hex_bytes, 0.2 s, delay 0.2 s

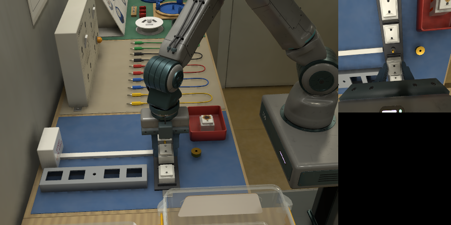R -15 670 741, 1 100 1, 100 -1 5, 37. Base. Camera 718, -1 60 80, 100 1 0

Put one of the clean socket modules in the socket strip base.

8027FE80D800800800C1C800800800
